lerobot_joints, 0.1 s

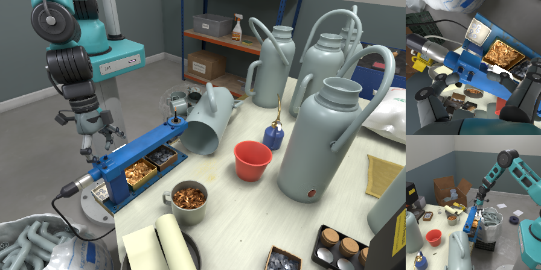R joints 33 52 104 -6 9 -153, 488 -272 151, 26 -5 -96, -50 85 -18, 41, tips 0 -29 108, 19 86 109, 0 27 109, -19 86 109. Camera 955 -477 565, -48 64 -60, 78 62 4
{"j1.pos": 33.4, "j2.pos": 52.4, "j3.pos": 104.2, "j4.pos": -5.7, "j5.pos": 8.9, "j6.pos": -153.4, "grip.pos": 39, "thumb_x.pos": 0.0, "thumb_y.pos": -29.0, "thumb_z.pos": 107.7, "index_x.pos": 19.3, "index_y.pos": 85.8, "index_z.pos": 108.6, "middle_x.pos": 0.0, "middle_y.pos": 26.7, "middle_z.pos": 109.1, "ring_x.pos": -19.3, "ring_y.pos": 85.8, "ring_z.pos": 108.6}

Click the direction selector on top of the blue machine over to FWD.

{"j1.pos": 33.8, "j2.pos": 52.2, "j3.pos": 105.7, "j4.pos": -5.7, "j5.pos": 8.4, "j6.pos": -153.1, "grip.pos": 25, "thumb_x.pos": 0.0, "thumb_y.pos": -21.7, "thumb_z.pos": 105.3, "index_x.pos": 19.3, "index_y.pos": 85.8, "index_z.pos": 108.5, "middle_x.pos": 0.0, "middle_y.pos": 26.0, "middle_z.pos": 109.0, "ring_x.pos": -19.3, "ring_y.pos": 85.8, "ring_z.pos": 108.5}
